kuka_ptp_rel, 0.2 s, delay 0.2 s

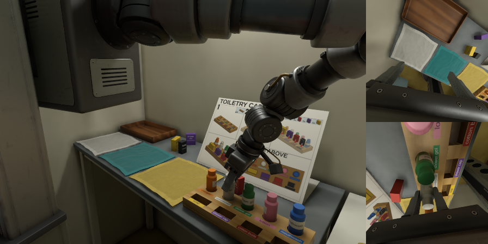R joints 68 83 -114 130 -38 -13 39, 263 -368 879, 5 37 -93, -99 13 0, 31. L joints 117 35 -116 107 -74 18 159, 513 273 1113, 0 0 -100, 0 -100 0, 110. Torso joints 826. Camera -291 -528 1219, 84 47 -27, 49 -87 -1

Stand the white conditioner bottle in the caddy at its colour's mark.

R: PTP_REL {A1 -0.05, A2 -0.10, A3 -0.03, A4 -0.16, A5 0.08, A6 0.07, A7 -0.06}
R: GRIP(45.8)
